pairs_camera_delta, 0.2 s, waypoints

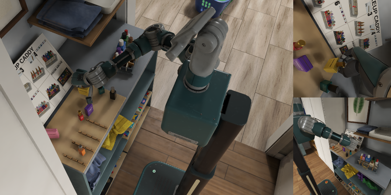R -305 -61 1461, 2 16 99, -98 -20 5, 12, tips 16 33 124, 23 62 125, 6 59 125, -10 41 57, -22 41 52. Base. Camera 1321, 6 -54 -84

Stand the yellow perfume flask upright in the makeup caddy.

position x=+2 y=-12 z=-19 grip=-12 thumb thumb_x=+2 thumb_y=+21 thumb_z=-8 index index_x=-2 index_y=-12 index_z=-4 middle middle_x=+0 middle_y=-10 middle_z=-4 ring ring_x=-1 ring_y=+1 ring_z=-1 little little_x=+0 little_y=+1 little_z=-2 | base forward=+0 left=+0 turn_left=+0.0
